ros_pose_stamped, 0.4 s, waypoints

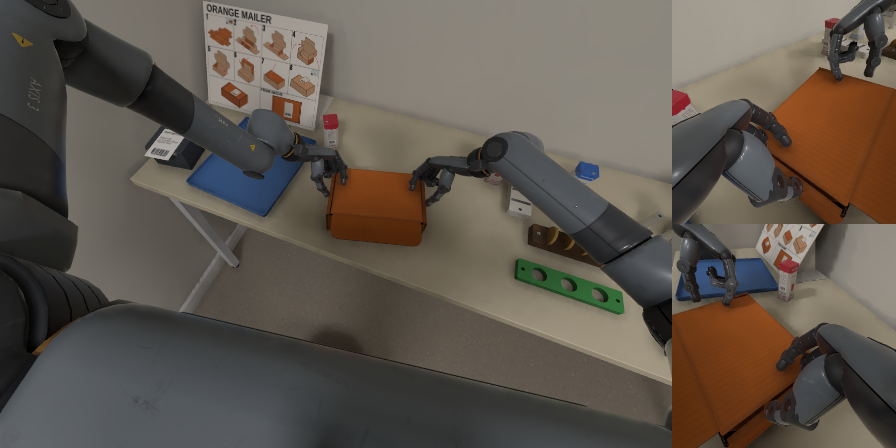R 570 -113 98, -38 31 -87, 77 62 -12, 24, tips 17 18 124, 26 75 125, 6 44 75, -13 41 67. L 546 114 98, -32 -37 -87, -87 47 12, 24, tips 17 -19 124, 26 -75 124, 6 -44 75, -13 -40 66. Base. Camera 115 14 671, 49 10 -87, 21 -98 0
right_pose: {position: {x: 0.5700, y: -0.1131, z: 0.0985}, orientation: {x: -0.431, y: -0.866, z: -0.055, w: 0.246}}
right_gripper: {position: 0.0244}
right_thumb: {thumb_x: 0.0166, thumb_y: 0.0183, thumb_z: 0.1238}
right_index: {index_x: 0.0261, index_y: 0.0748, index_z: 0.1250}
right_middle: {middle_x: 0.0056, middle_y: 0.0435, middle_z: 0.0751}
right_ring: {ring_x: -0.0131, ring_y: 0.0406, ring_z: 0.0666}
left_pose: {position: {x: 0.5465, y: 0.1137, z: 0.0981}, orientation: {x: 0.508, y: -0.823, z: 0.076, w: 0.241}}
left_gripper: {position: 0.0243}
left_thumb: {thumb_x: 0.0166, thumb_y: -0.0186, thumb_z: 0.1235}
left_index: {index_x: 0.0261, index_y: -0.0748, index_z: 0.1244}
left_middle: {middle_x: 0.0056, middle_y: -0.0440, middle_z: 0.0747}
left_ring: {ring_x: -0.0131, ring_y: -0.0405, ring_z: 0.0664}
base: {forward: 0.0000, left: 0.0000, turn_left: 0.000}

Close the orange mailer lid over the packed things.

right_pose: {position: {x: 0.5705, y: -0.1130, z: 0.0980}, orientation: {x: -0.432, y: -0.866, z: -0.055, w: 0.246}}
right_gripper: {position: 0.0256}
right_thumb: {thumb_x: 0.0169, thumb_y: 0.0182, thumb_z: 0.1234}
right_index: {index_x: 0.0267, index_y: 0.0768, index_z: 0.1256}
right_middle: {middle_x: 0.0056, middle_y: 0.0436, middle_z: 0.0754}
right_ring: {ring_x: -0.0132, ring_y: 0.0406, ring_z: 0.0662}
left_pose: {position: {x: 0.5468, y: 0.1137, z: 0.1118}, orientation: {x: 0.508, y: -0.823, z: 0.076, w: 0.241}}
left_gripper: {position: 0.0382}
left_thumb: {thumb_x: 0.0166, thumb_y: -0.0083, thumb_z: 0.1235}
left_index: {index_x: 0.0272, index_y: -0.0882, index_z: 0.1245}
left_middle: {middle_x: 0.0056, middle_y: -0.0440, middle_z: 0.0740}
left_ring: {ring_x: -0.0132, ring_y: -0.0405, ring_z: 0.0660}
